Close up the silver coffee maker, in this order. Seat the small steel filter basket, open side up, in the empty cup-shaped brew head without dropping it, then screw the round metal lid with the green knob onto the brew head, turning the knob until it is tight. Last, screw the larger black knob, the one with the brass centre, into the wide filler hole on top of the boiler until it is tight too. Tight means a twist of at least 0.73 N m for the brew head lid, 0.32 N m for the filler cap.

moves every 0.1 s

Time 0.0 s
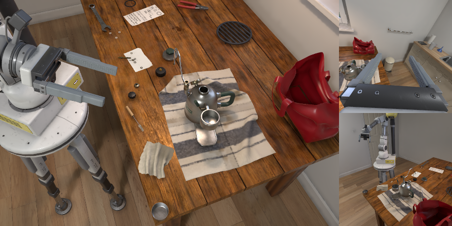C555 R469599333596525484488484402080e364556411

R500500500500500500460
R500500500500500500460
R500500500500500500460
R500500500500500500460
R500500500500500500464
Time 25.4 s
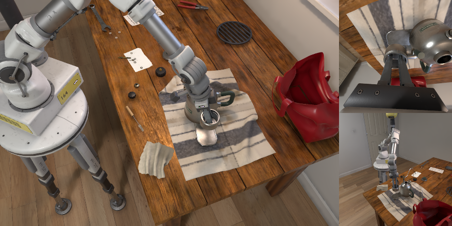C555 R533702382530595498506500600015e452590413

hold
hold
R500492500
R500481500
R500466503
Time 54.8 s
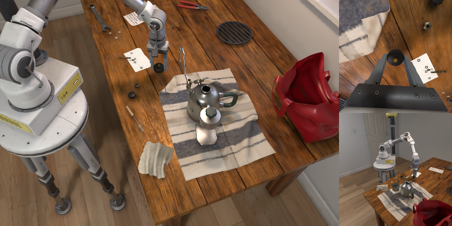C555 R485721464500600500402500520047e416606468

R488445483500497500500e478461487
R490446481499495500500e480462484
R494446480499493500500e483464482
R497447478499492501500e487467480
R502449477500490501500e492470477
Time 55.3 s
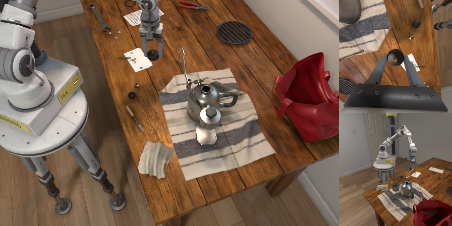C555 R480693454500600500401500510047e406587460

R507450475500487500500e496473475
R513452472500483500500e502476474
R519456470499480500500e510481475
R528463468499477500500e519487476
R534470468500474500500e527493477
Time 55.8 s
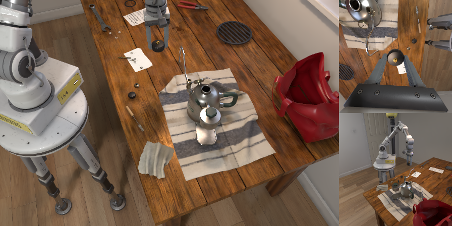C555 R488670440500600500402500479047e409575447

R541481468500472500500e536501479
R545491468500470500500e541507480
R547504470500471500500e545514482
R547513473500472500500e546520483
R545524477500474499500e544525485
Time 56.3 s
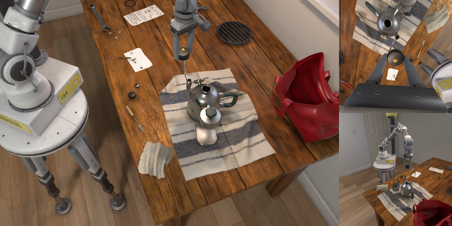C555 R511667424499600500425499434047e430580437

R541533480500477499500e541528487
R532540485501482499500e535528490
R523543490501487499500
R513536495500493499500
R505526498
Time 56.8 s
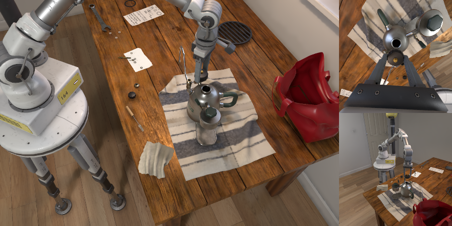C555 R526685417500600500446500416047e447593432

R501513500500499500500
R500505500
hold
hold
R505502497
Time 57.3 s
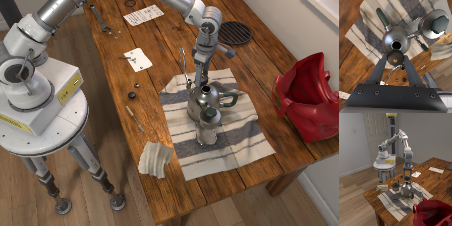C555 R526689417500600500447500415047e448595432

R509506494
R512510491
R511511492
R508510495500500499500
R503508498
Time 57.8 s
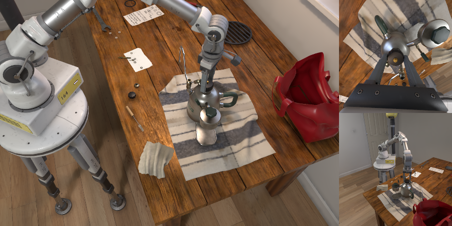C555 R531694413500600500447500415047e452600429

R500505500
hold
hold
hold
R500501500
R500503500e501504503
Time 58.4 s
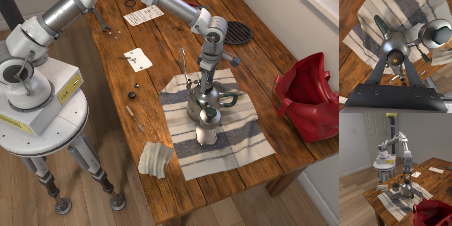C555 R531695413500600500447500415047e453600429

R500505500
R500505500
R500505499
R500506499
R500506500
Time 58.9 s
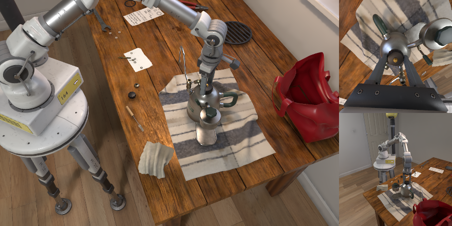C555 R531697413500600500447500415047e453602430

R500502500500502500500
R500501500500510500500
R500501500500522500500
R500501500500536500500e500507509
R500501500500547500500
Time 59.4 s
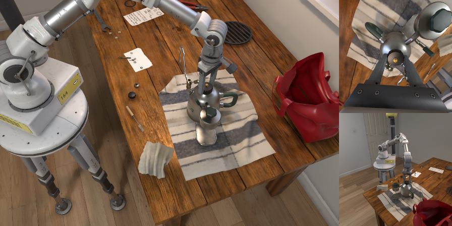C555 R531697413500600500421500439047e453603432

R500501500500553500500
R500501500500554500500e499511510
R500501500500554500500
R500501500500553500500
R501501500500554500500e499510509
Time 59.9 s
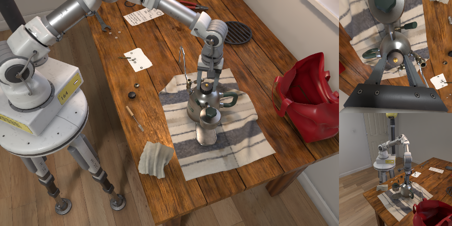C555 R531697413500600500404500529047e453608436

R501501500500554500500
R500501500500554500500e499512510
R500501500500554499500
R500501500500553499500
R501501500500553500500e500510506
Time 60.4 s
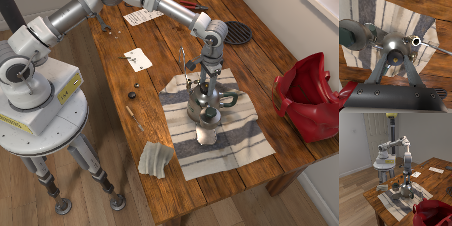C555 R531698413500600500467500594047e453613440

R501501500500554500500
R500501500500554500500e500511506
R500501500500554499500
R500500500500553500500
R500500500500553500500e500509505
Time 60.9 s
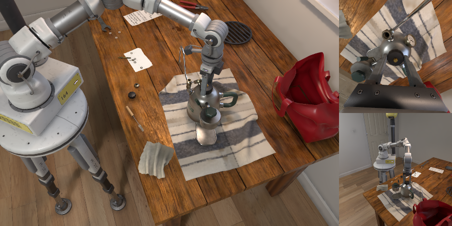C555 R531698413500600500556500583047e453617443

R500500500500554500500
R500500500500554500500e500510505
R500500500500554500500
R500500500500554500500
R500500500500554500500e500508503
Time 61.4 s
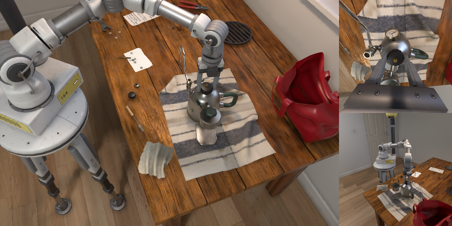C555 R531698413500600500600500503047e453621445

R500500500500553500500
R500500500500551500500
R500500500500544500500e500506502
R500500500500533500500
R500500500500518500500
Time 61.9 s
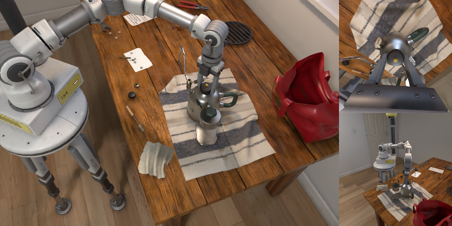C555 R531698413500600500576500435047e453625446

hold
hold
hold
R500500500500500500512
hold
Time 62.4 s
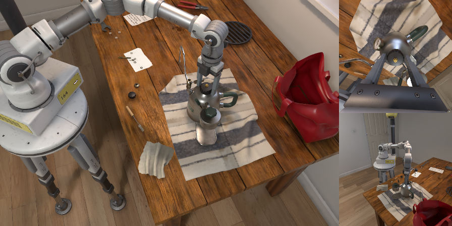C555 R531698413500600500574500433058e453625446

hold
hold
R500500500500491500500
R500500500500476500500e499498500
R500500500500460500500
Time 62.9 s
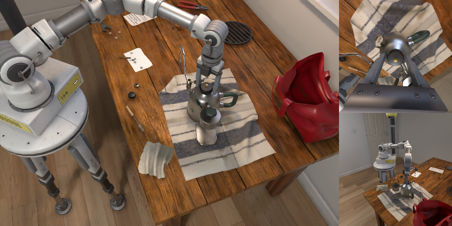C555 R531698413500600500587500451059e453624446

R500500500500449500500e500495498
R500500500500444500500
R500500500500442500500e500492497
R500500500500441500500
R500500500500440500500e500493497
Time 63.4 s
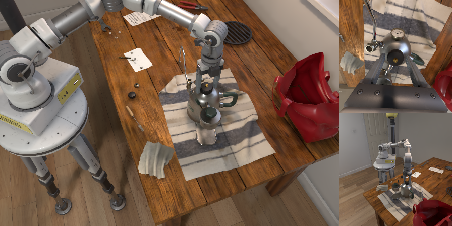C555 R531698413500600500589500546059e453620445

R500500500500440500500
R500500499500441500500
R500500499500441500500e501491495
R500499500500441500500
R500500501499441500500e500492496
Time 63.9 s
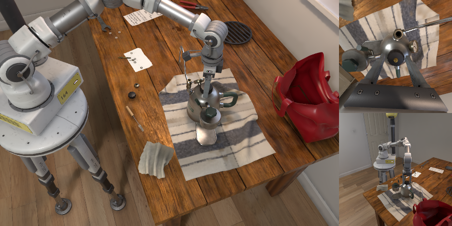C555 R531698413500600500506500600059e453616442

R500500500499441500500
R500500500500440500500e500492494
R500499500500440500500
R500499500500441500500
R500500500500442500500e501490492
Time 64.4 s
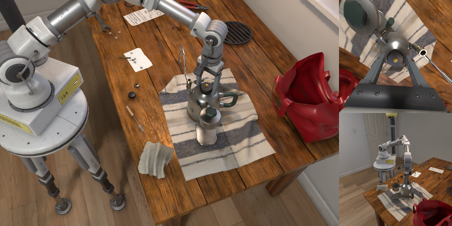C555 R531697413500600500417500556059e453610438

R500500499500441500500
R500500500499441500500
R500499501500441500500e500490491
R500500500500441500500
R500500500500447500500
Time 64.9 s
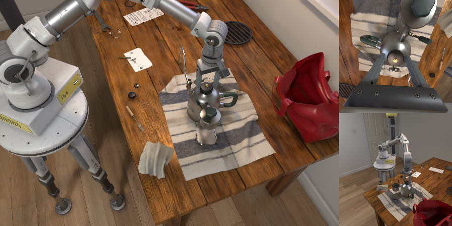C555 R531697413500600500410500457059e453605434

R500499500500459500500e500494494
R500499500500473500487
R500500500500487500500
R500500500
R500500500500500500497
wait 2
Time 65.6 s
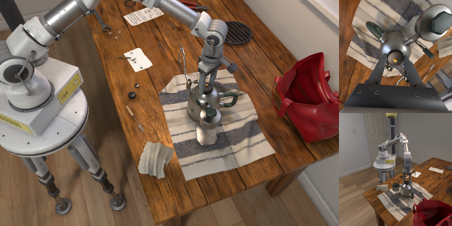C555 R531697413500600500428500430047e453603432

R500500500500507500500
R500500500500518500500
R500500500500531500500
R500500500500542500500e499508509
R500500500500549500500
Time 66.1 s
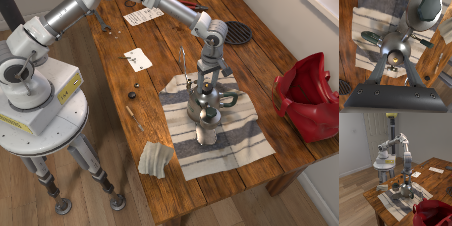C555 R531697413500600500407500463047e453605434

R500500500500551500500
R500500500500551500500e499509509
R500500500500551500500
R500500500500551500500e499511510
R500500500500551500500
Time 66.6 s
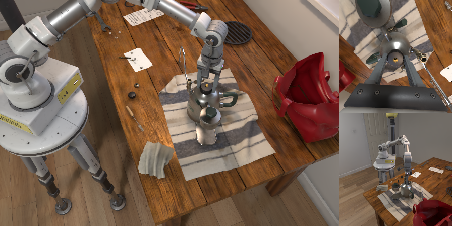C555 R531697413500600500413500549047e453610438

R500500500500550500500
R500500500500551500500e500510507
R500500500500552500500
R500500500500551500500
R500500500500551500500e500509505
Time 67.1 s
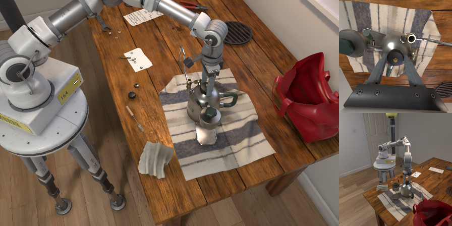C555 R531697413500600500483500599047e453614441

R500500500500551500500
R500500500500552500500e500510505
R500500499500551500500
R500500500500551500500e501509504
R500500499500551500500
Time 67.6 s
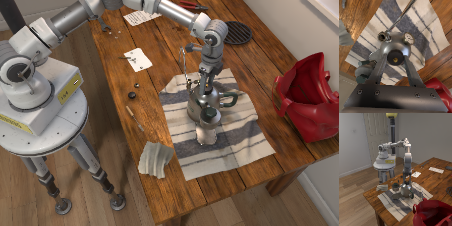C555 R531697413500600500567500574047e453619444

R500500499500548500490e500508503
R500500499500543500490
R500501499500538500490
R500504499500535500500e500508503
R500506500500531500500e499509504
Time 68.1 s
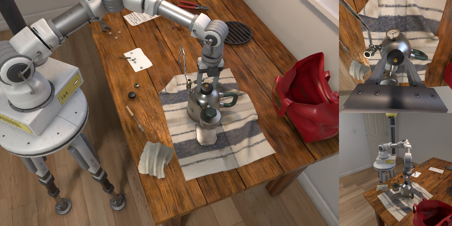C555 R531698413500600500599500510046e453622445

R500508500500526500500e500508503
R500509499500521500500e500507502
R500510499500517500500
R500509499500511500500
hold
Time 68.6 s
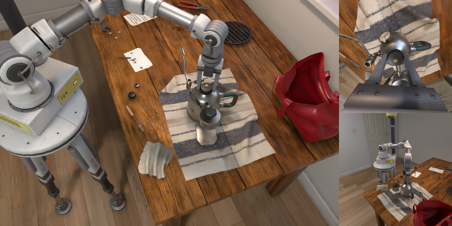C555 R531698413500600500597500476046e453624445

R500509499500502500500
hold
hold
R500509499500502500500
R500509499500505500500
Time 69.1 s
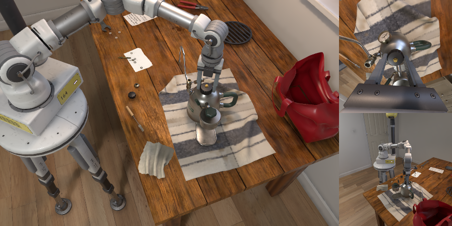C555 R531698413500600500596500473046e453624445

R500509499500508500500
R500509499500511500500
R500509499500512500500
R500509499500511500500
R500509499500510500500
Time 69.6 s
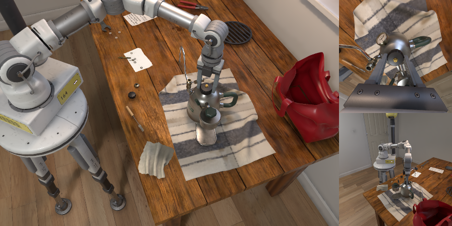C555 R531698413500600500591500459046e453624445

R500509499500509500500
hold
hold
R500509499500502500500
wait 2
R500504499
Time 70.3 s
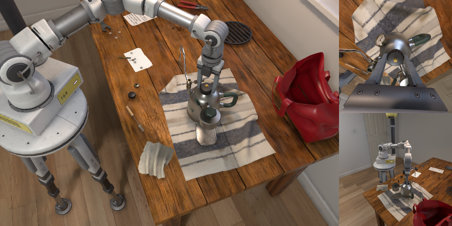C555 R531698413500600500588500452046e453624445

R500500499500501500514
R501500499
Re500503501
hold
R499498501
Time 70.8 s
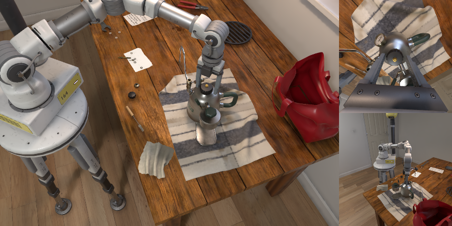C555 R531697413500600500587500451060e453624445

R499488501
R500476500500499499500
R500464500499492494500
R499458499498484488500e478474516
R498458499493475483500e468474525
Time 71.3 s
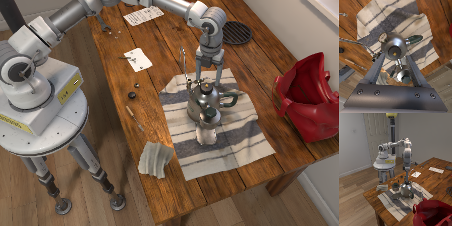C555 R531684413508600500592492461060e448616448

R498464497487470482520e462479529
R497468496479469483500e459488532
R497471494474471487500e461499532
R496474494469473492500e465510531
R496476494466476497500e470519528
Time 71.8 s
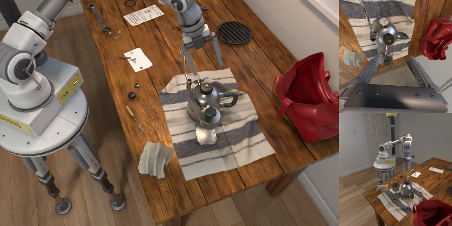C555 R530668411538590477592466519080e429611463

R495479494464480503500e477527524
R495481494464483507500e483531520
R495488495470487509500e491530514
R495495496478492509500
R497500497488497506500
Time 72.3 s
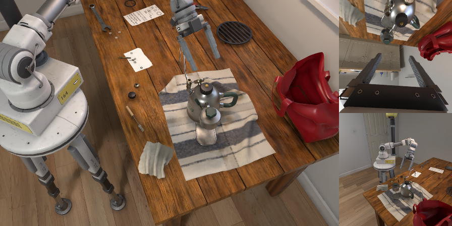C555 R527660408541572444583496556080e421625472

hold
hold
R500500500500500500500
hold
hold
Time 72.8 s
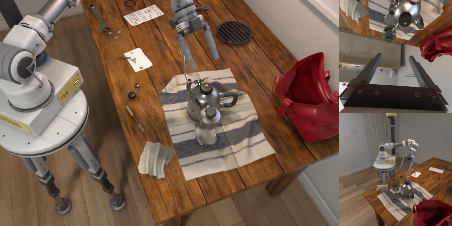C555 R527660408540571441583500556080e421626472

hold
hold
hold
hold
hold
